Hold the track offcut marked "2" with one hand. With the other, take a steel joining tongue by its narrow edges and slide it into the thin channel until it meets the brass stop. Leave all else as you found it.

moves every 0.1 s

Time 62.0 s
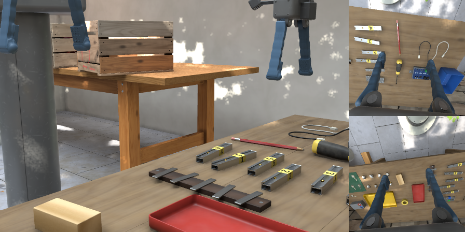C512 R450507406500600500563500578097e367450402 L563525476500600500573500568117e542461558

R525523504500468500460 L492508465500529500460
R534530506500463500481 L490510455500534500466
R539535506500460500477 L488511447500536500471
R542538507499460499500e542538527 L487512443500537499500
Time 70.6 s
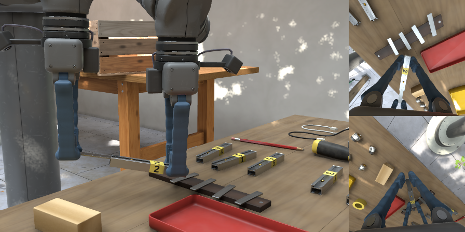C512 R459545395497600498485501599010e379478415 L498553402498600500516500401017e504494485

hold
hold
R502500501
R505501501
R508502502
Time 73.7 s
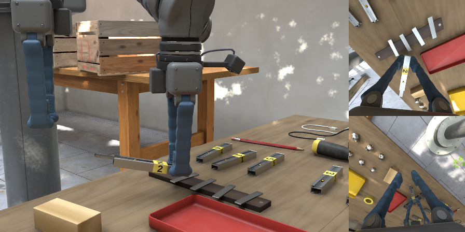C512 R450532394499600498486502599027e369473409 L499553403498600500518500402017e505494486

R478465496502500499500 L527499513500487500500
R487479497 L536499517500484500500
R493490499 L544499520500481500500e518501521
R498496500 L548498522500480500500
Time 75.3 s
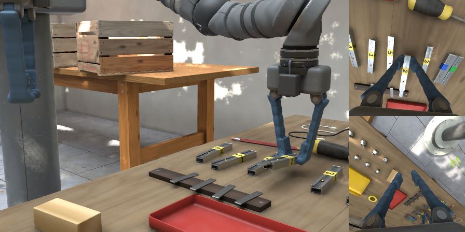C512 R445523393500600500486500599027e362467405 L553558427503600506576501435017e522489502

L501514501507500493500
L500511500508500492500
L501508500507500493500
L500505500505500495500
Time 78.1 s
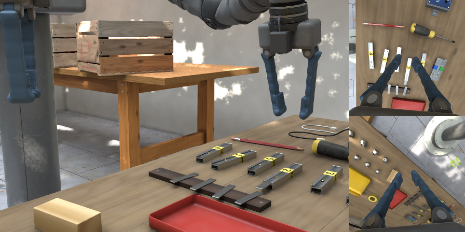C512 R445523393500600500486500599027e362467405 L554537436514598515576499435034e528485507

L501484515
hold
hold
hold
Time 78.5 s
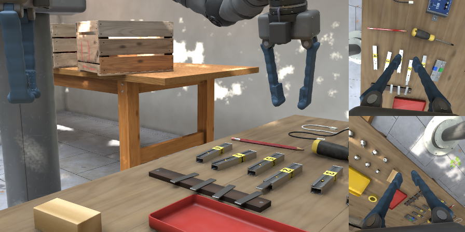C512 R445523393500600500486500599027e362467405 L554533440513598516576500435034e530483511

hold
hold
hold
hold
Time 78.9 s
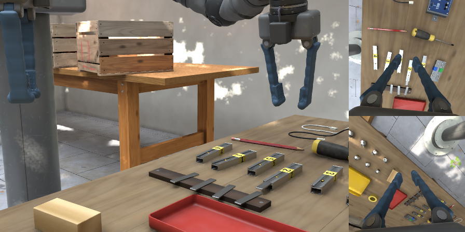C512 R445523393500600500486500599027e362467405 L554533440513598516576501436034e530483510

hold
hold
hold
hold
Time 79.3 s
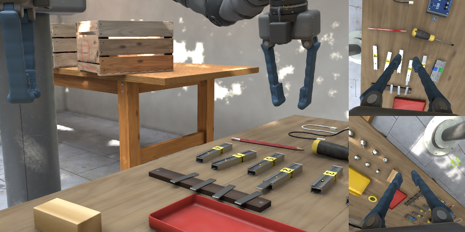C512 R445523393500600500486500599027e362467405 L554533440513598516576501436034e530483510

done
